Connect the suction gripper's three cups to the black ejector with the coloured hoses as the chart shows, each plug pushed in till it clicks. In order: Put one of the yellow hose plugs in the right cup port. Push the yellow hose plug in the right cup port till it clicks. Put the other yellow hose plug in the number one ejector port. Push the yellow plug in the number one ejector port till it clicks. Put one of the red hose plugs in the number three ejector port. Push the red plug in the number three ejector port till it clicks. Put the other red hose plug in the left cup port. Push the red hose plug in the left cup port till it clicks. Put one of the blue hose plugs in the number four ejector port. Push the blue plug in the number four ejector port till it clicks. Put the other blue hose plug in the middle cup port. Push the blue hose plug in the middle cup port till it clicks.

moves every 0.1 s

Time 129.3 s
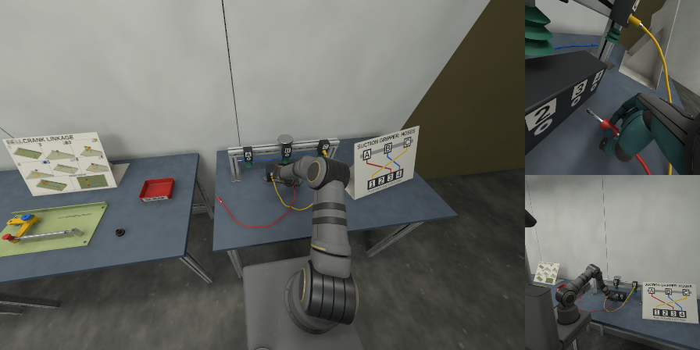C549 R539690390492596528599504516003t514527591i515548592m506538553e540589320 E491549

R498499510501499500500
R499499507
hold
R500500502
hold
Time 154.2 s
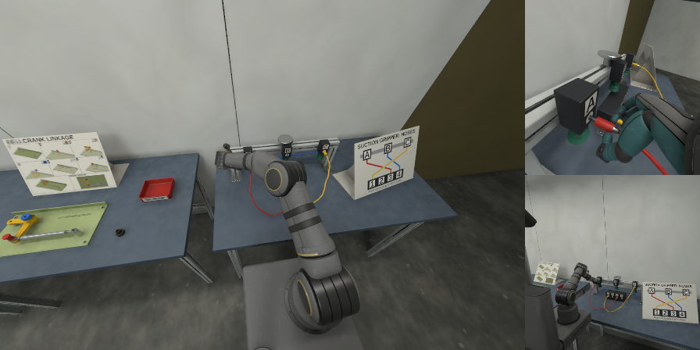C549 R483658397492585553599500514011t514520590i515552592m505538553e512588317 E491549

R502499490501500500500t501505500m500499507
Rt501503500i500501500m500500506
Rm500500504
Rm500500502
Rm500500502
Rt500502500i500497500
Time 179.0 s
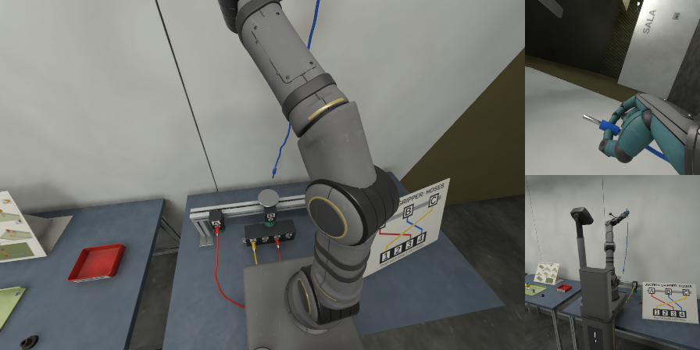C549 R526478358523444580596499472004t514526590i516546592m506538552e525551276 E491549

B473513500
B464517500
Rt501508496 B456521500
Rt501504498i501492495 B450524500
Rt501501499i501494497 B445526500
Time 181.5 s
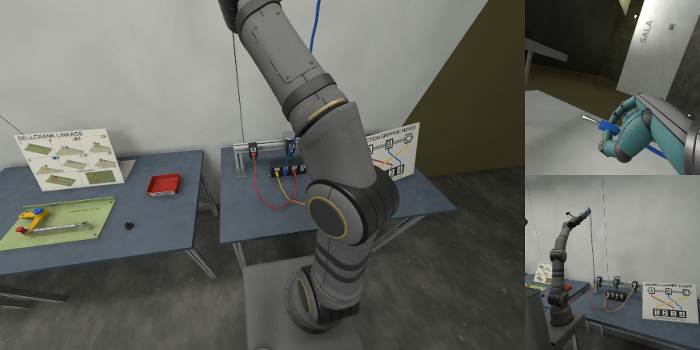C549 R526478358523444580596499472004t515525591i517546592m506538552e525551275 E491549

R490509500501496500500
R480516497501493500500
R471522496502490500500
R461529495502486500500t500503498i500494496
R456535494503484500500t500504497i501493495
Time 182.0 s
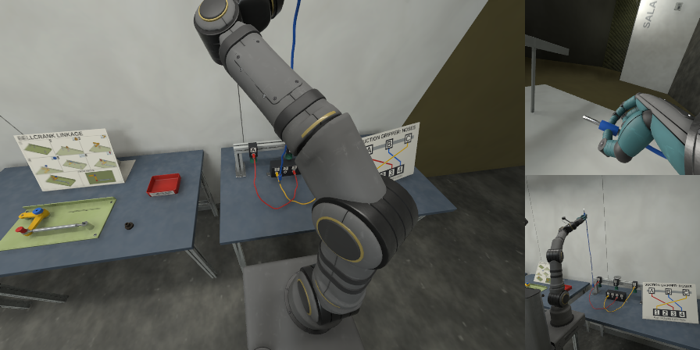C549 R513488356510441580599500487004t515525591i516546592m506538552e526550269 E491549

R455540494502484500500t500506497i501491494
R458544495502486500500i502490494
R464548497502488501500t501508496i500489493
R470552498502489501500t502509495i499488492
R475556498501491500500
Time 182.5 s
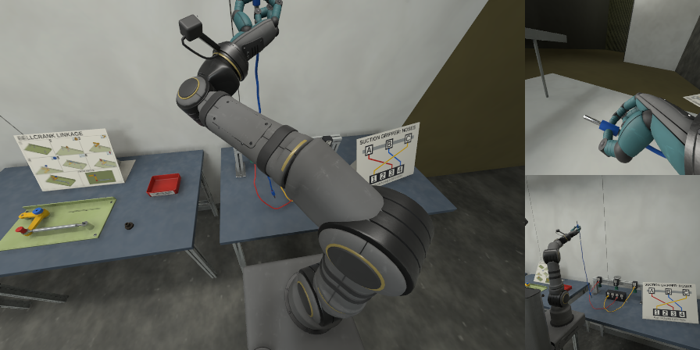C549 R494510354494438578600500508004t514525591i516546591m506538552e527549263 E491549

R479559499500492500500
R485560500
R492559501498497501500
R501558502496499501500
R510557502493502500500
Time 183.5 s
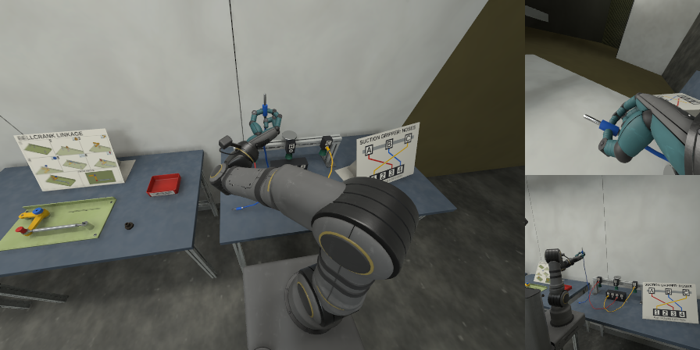C549 R500561355497453588600501504004t515525591i516546592m506538552e525549267 E491549

R531555505487510500500
R530555506487510500500
R530555506487510501500
R528554508486509502500
R527554510485509502500
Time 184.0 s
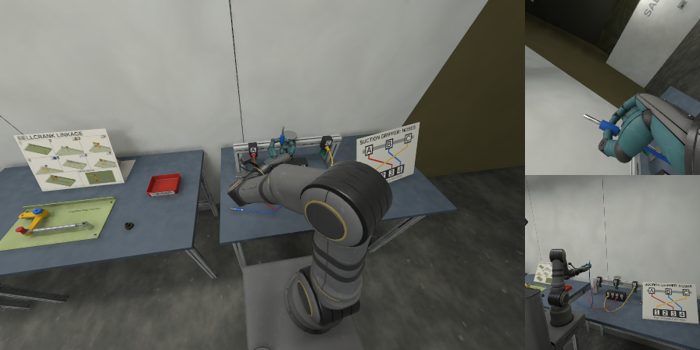C549 R515590358513475596599501487004t515525591i516546592m506538552e524551275 E491549

R524554513483509504500
R522555515482509505500
R520555517481509506500
R520554517480509506500
R520554518480509506500
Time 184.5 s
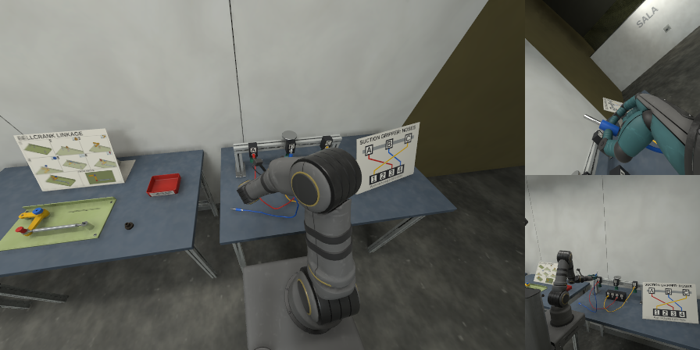C549 R526617365528504596596503472004t515525591i516546592m506538552e522556289 E491549

R520554518480509507500
R520555519480509507500e506521533
R520554519480508507500
R520553519480505506500
R521552520481502506500
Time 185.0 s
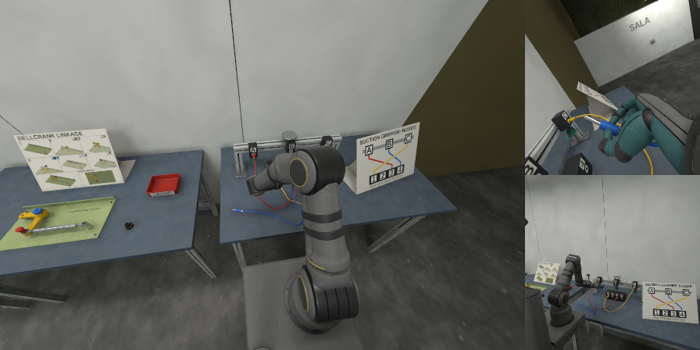C549 R535643373537536586592501460004t515526590i516546592m506538552e524566304 E491549

R522551521482498505500
R524549522483493505500
R525548523484489505500
R526546523484486505500
R526545524485484505500
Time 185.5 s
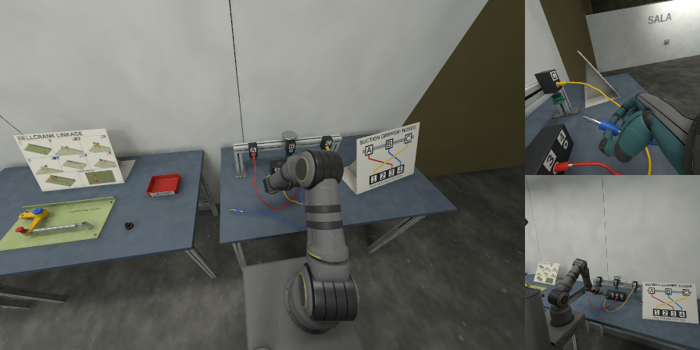C549 R546667383523560576596499472004t515526590i516546592m506538552e530576313 E491549

R526543523485483505500
R524539521485483504500
R521535518484483503500
R518528516484484502500
R516522513485484502500
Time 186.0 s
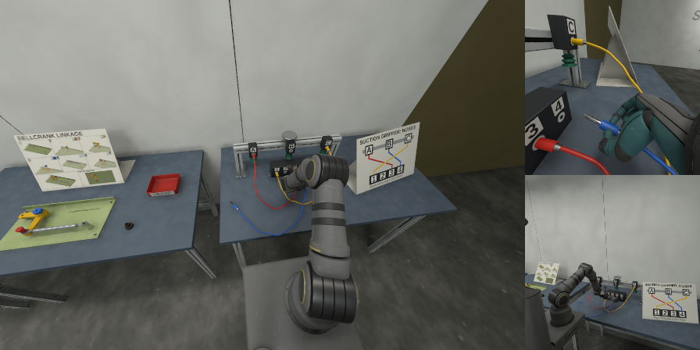C549 R555684392502579562600500497004t515526590i516546592m506538552e538584318 E491549

R514517510486485501500
R511513508488487500500
R508509506491491500500
R505505504495494500500t499507496i502490493
R503503502497497500500t499503498i502493495
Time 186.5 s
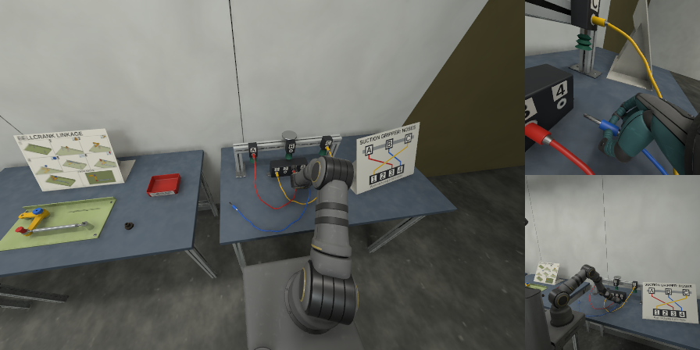C549 R559690394492587549599501513004t515526590i516546592m506538552e542588319 E491549

Rt499501498i501494496
Rt499501499
hold
hold
hold
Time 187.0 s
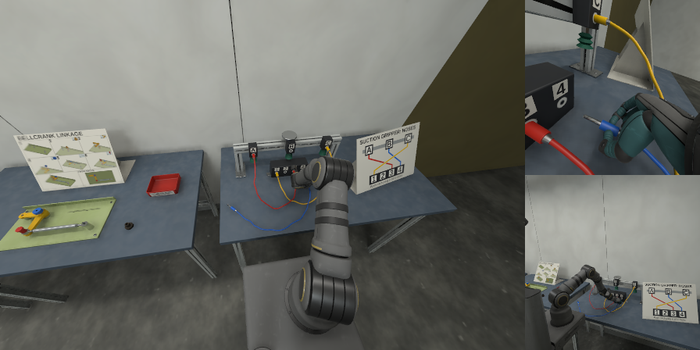C549 R559690395492587548599501514005t514525591i516546591m506538552e543588319 E491549

hold
R500499499
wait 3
R500500501
R499500504
R499500507
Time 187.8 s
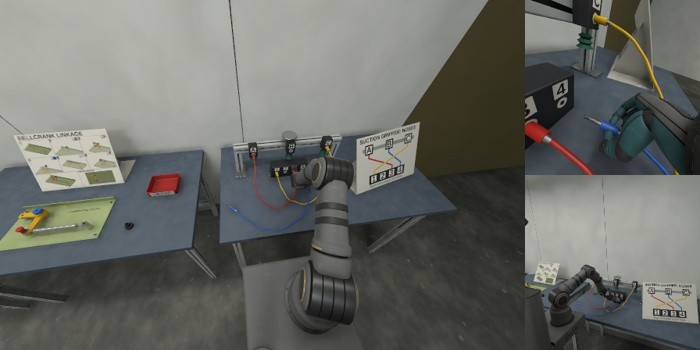C549 R559690395492587548599501514005t514525591i516546591m506538552e542588319 E491549

R499499511499499500500
R499499514
R499499516
R499500515
R500499513
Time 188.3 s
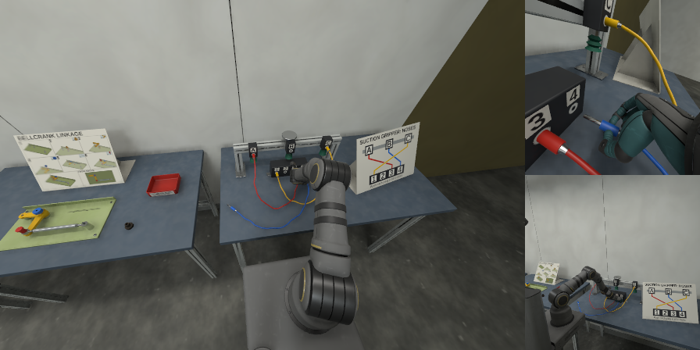C549 R558690401492588547599501514005t514525591i516546591m506538552e542592320 E491549

R500499510
R500499507
hold
hold
hold
R500500502
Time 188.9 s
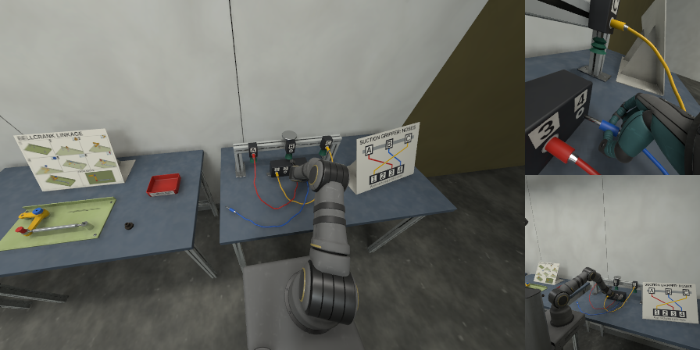C549 R558690404492588547599501515005t514525591i516546591m506538552e542594321 E491549

R500500505
R500500507
R500500508
R500500507
R499500507
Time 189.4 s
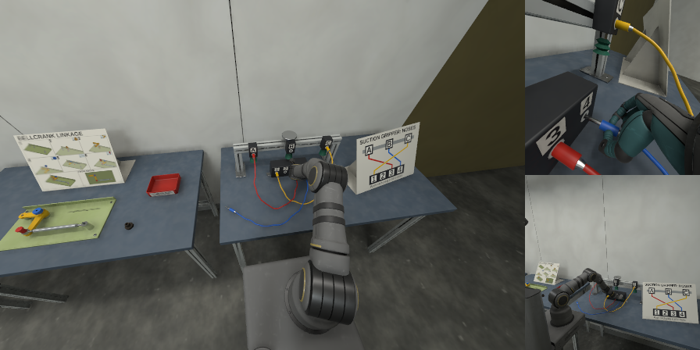C549 R558690407492588547599501515005t514525591i516546591m506538552e542596322 E491549

R499499505
R499499504t500503498i501495497
hold
hold
Ri501493497
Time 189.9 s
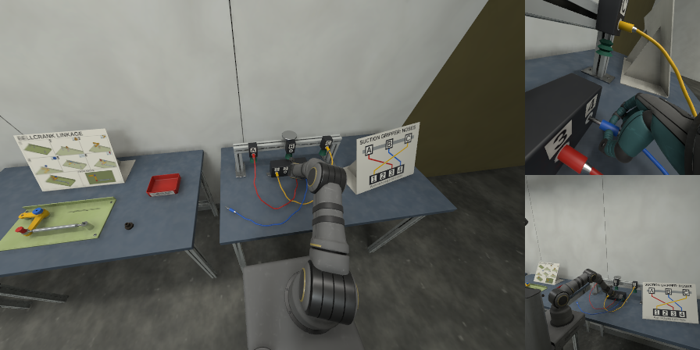C549 R558690408492588547599501515004t514525590i516547591m506538552e542597322 E491549

Rt500502498i501494497
hold
hold
Rt500503498i501493496
Rt500502499i501494497
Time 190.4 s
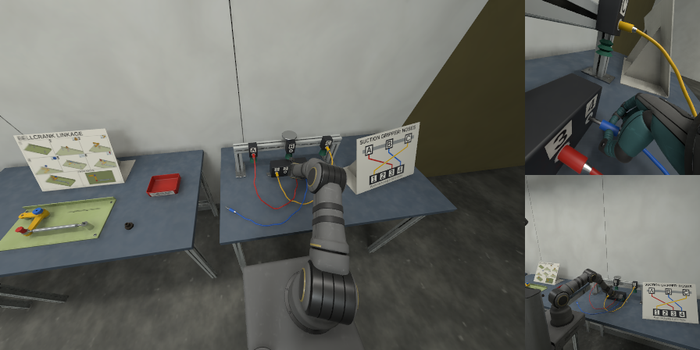C549 R558690408492588547599501515004t514525590i516547592m506538552e542597322 E491549

Rt500504498i502492495m500499501
R499500500t500507497i502490494
R499500501t500507496
R498500503t501511494i501485491
R499500505t501514493i502483489
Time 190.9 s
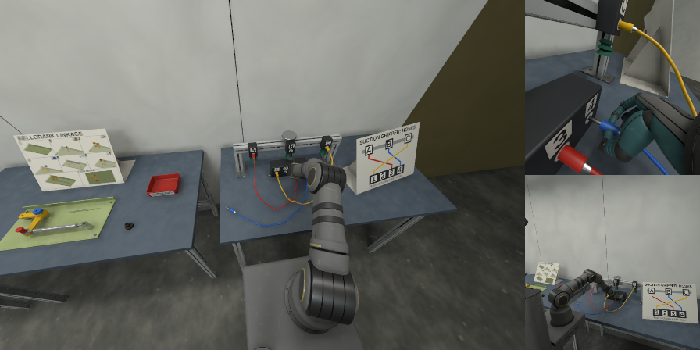C549 R558690408492588547599501514003t514526590i517547592m506537553e542597322 E491549

R499501507t502516492i503482488
R499500508t503518490i504480485
R497499509t504520489i505479483
R497498510500500500500t505520488i506478482
R497499511
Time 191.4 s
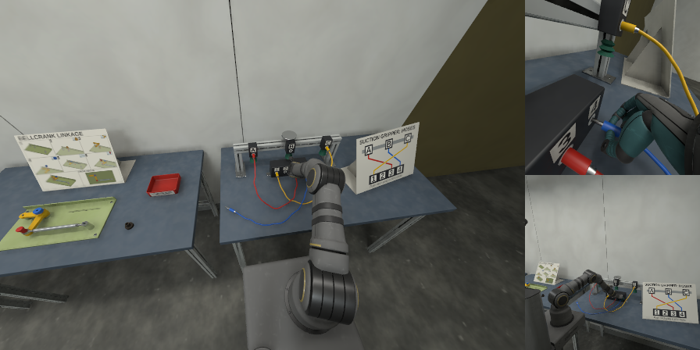C549 R558690410492588547599501514003t512526590i515546592m506537553e542599323 E491549

R497500510t505521488i505479483
hold
R499500505
hold
hold
R500500503t503512494i503487492
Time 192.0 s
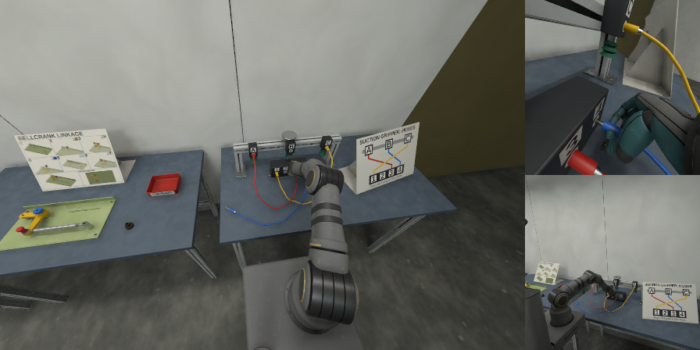C549 R557690412492588547599501514002t512527590i515546592m506537553e542600324 E491549

R500500501t500501500i500498500
R500500500t500499500i500501500
Rt500498500i500501500
Rt500498499i500502499
R501500499t500497500i500502500
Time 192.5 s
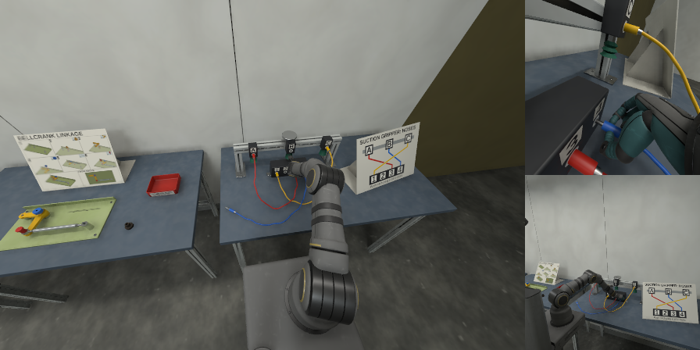C549 R557690411492588547599501514006t512524590i515549592m506537553e542599323 E491549

R501500495502500500500t500496500i500504500
R502500489504500501500t500496500
R501501485506500501500t500499500i499503500m500500501
R502501484505500501500t501502500i499503499m500499505
R501501489t502505499m500499506
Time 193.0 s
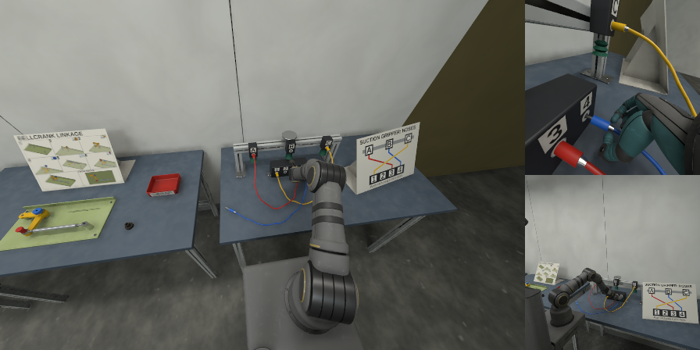C549 R558690406491584553599501514011t512522590i515554592m506537556e541595322 E491549

Rt502504500i500501499m500499506
R500499499501500500500m499500504
Rt501501501m499500503
hold
Rt501500500
Rt500502500i500497500
Rt501504500i501495500
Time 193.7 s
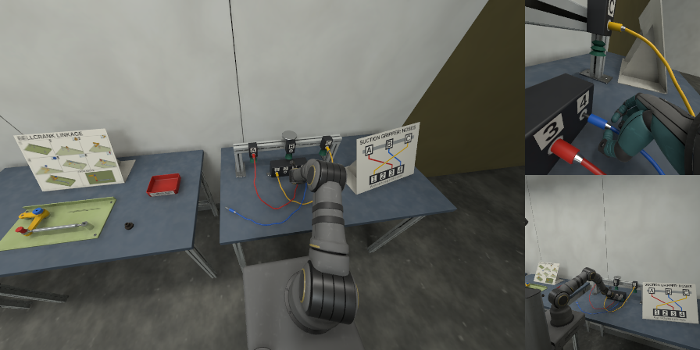C549 R558690405491584554599501514007t514525591i515554592m505536562e541594322 E491549

Rt500504500
Ri500495500
R501500500i500497500
Rt500498500i500499500
Rt501504497i501495497m500501500
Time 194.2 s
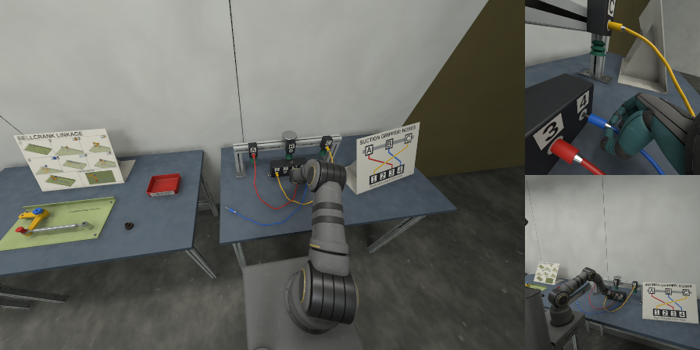C549 R558690405491584554599501514001t514528591i515548592m505536562e541594322 E491549

Rt502512493i503488493m500500498
Rt503519488i504483488m500500497
Rt502516491i503486491
Rm500500497
Rt502514492i503487492
Rt501512494i502489494m500500497
R500500501t501510496i502491496
Rt500507497i501493497m500500497
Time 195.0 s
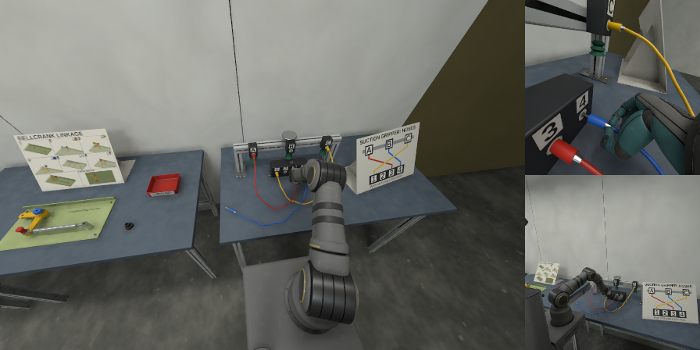C549 R558690405491584554599501514000t515530590i516545591m505536556e541594322 E491549

R499500503t500506498i501495498
R499500505t501505498i501496498m500501498
R499500508t501504498i501497498
R499500509t501503499i501497499m500501501
R498500511i500498499m500500503
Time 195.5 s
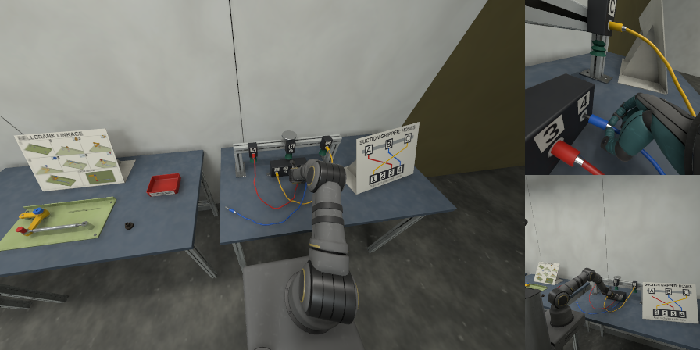C549 R558690406491584554599501514000t514529590i516546591m505537554e541595323 E491549

R497500513
R497500515i500497499m500500502
R497500516t502506498i501495499
R496499518t502508497i501493498m500500499
R496499520t503512495i502490496m500500498
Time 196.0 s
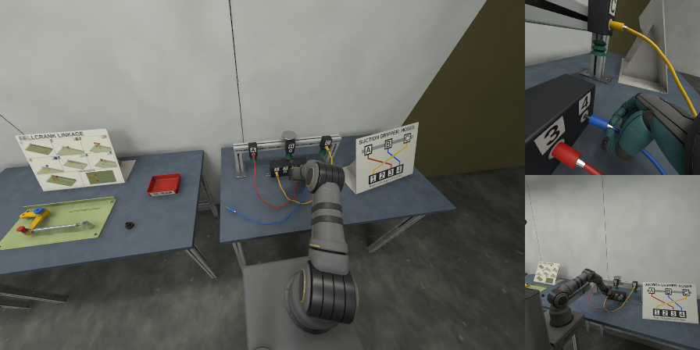C549 R558690408492584553599501513000t513529590i516545590m505537556e541597324 E491549

Rt503514494i502489495
Rm500501498
Rt503512494i502491496
Rt503511495i502492497
Rt503510496m500500499
Ri501493498
R498499507
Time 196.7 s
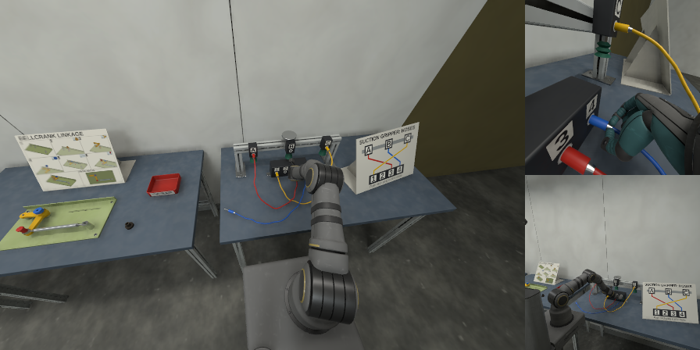C549 R557690410492584554599501514000t513529590i516545590m505538553e541598324 E491549

R498499503t502509496
R499500500i501494498
R499500498t502507497i501495498
R500501497t502506498i501496499
R500501498t502505498i501497499m500500501
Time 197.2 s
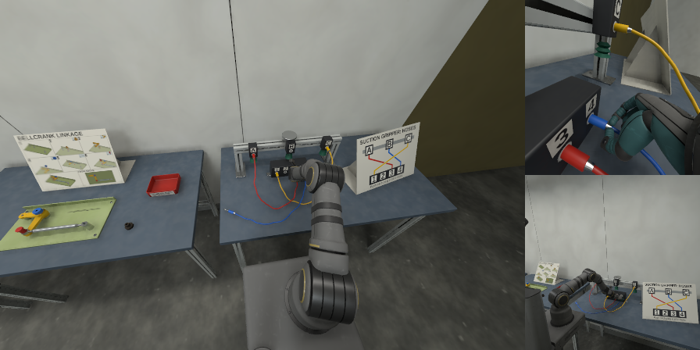C549 R557690408491584554599501514000t514529591i516545592m505538553e541596322 E491549

Rt501504498i500497499m500499502
Ri500498499m500499503
Rt501503499m500499503
hold
Rt500500499i500502500m500500502
Rt500495500i499509500m500501503
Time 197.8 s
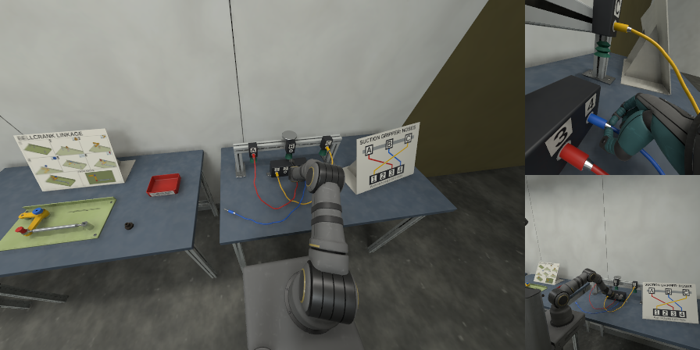C549 R557690408491584554599501514001t515528591i516547591m505537557e541596322 E491549

Rt499492499i498512500m500500504
Rt499492500i498510500m500501503
Ri499506500m500500503
Rt500498500
R500499500
hold
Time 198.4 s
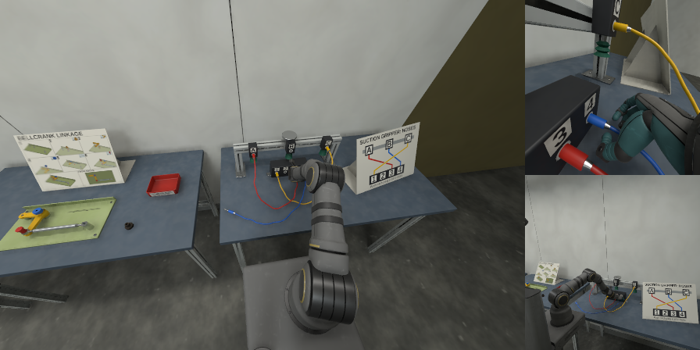C549 R557690408491584554599501514015t514520590i514559592m505537562e541596322 E491549

R500497499
R500495498
R499490494499499500500
R498485490
R494477485498498499500
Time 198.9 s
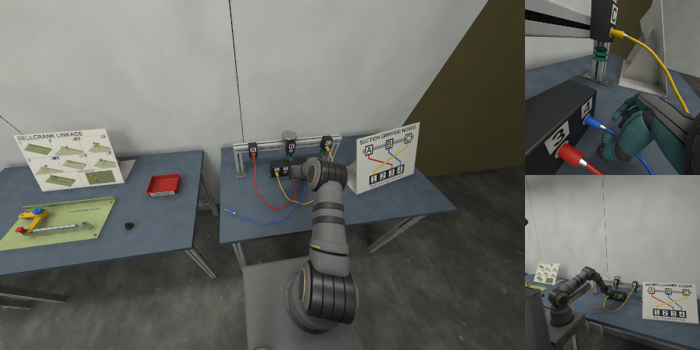C549 R557686406491584553599501515015t514520590i514559592m505537562e541592321 E491549

R490471480497497499500
R484466475496494499500
R478465472495493499500
R469467469495491498500
R462471468494490498500
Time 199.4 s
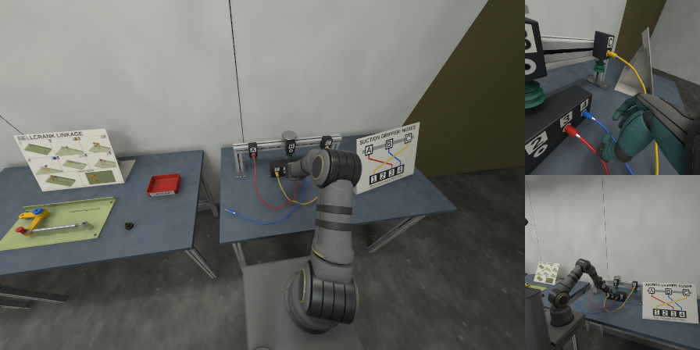C549 R546671393487588547597500526015t514520590i514559592m505537562e539575312 E491549

R456477469495489498500
R452482470495488498500
R448486470496487498500
R446487471496487498500
R446489471496487499500
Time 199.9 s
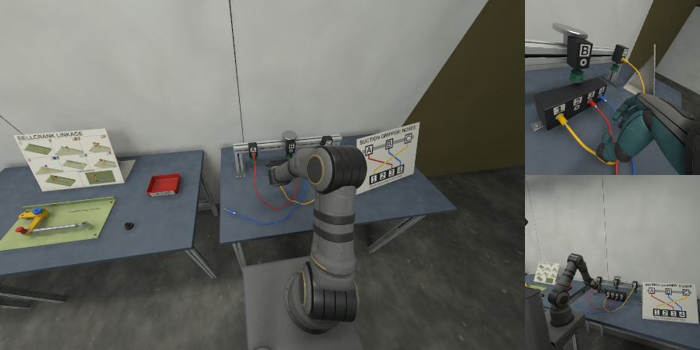C549 R523663379482591538590499544015t514520590i514559592m505537562e532564302 E491549

R446490471497487499500
R448494471497487500500e491491487
R450498471498486500500
R453505472500484502500
R455511472501483503500
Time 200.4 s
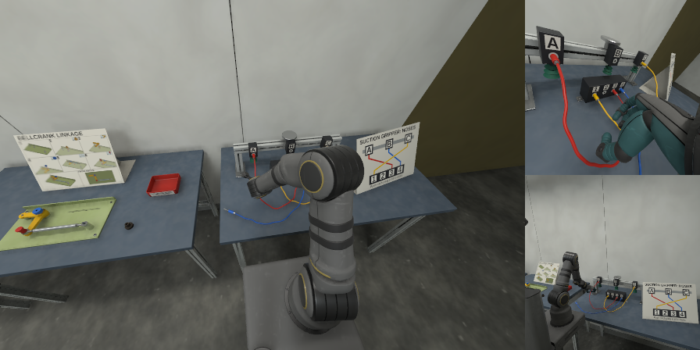C549 R499662366474591531577500563015t514520590i514559592m505537562e527560296 E491549

R458519472502482504500
R461524472503481505500
R463529473504480506500
R464531475505481506500
R465533478504483506500e492527529
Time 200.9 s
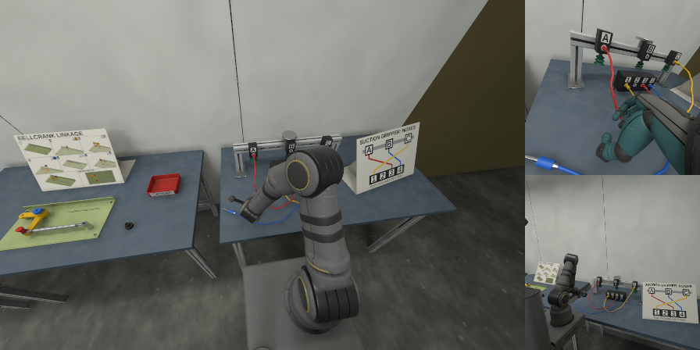C549 R482673354460588527557501582015t514520590i514559592m505537562e522565302 E491549

R468532483503485505500
R473529489502488504500
R479525493502492503500
R485519497502495502500
R490513500
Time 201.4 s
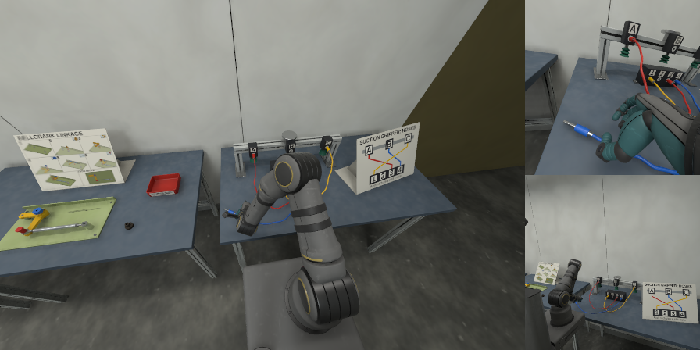C549 R469687349451584523542500591015t514520590i514559592m505537562e518577312 E491549

R495507502
hold
R500501501
hold
R501500500
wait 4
R496504503
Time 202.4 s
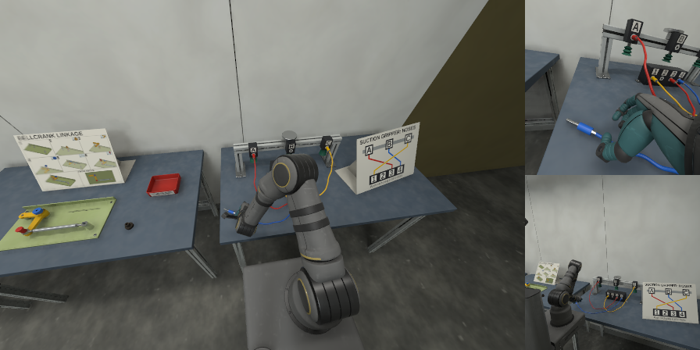C549 R468688349451584523542500591015t514520590i514559592m505537562e516580313 E491549

R490509506500499501500
R483515510500498501500
R480519512
R482520510500498500500
R487518507
